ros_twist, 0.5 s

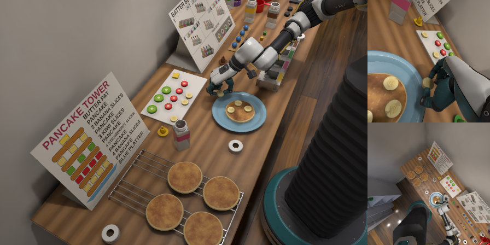R 366 -455 907, 0 -1 -100, 91 -41 1, 13, tips 17 26 107, 18 64 108, 6 44 73, -9 40 64, -21 39 58. Base. Camera 902 197 1760, -31 -55 -77, -85 53 -4

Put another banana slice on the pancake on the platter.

twist: {linear: {x: -0.023, y: 0.205, z: -0.030}, angular: {x: 0.00, y: 0.00, z: 0.00}}
gripper: {position: 0.012}
thumb: {thumb_x: 0.000, thumb_y: 0.000, thumb_z: 0.000}
index: {index_x: 0.000, index_y: 0.000, index_z: 0.000}
middle: {middle_x: 0.000, middle_y: 0.000, middle_z: 0.000}
ring: {ring_x: 0.000, ring_y: 0.000, ring_z: 0.000}
little: {little_x: 0.000, little_y: 0.000, little_z: 0.000}
cmd_vel: {linear: {x: 0.000, y: 0.000}, angular: {z: 0.000}}
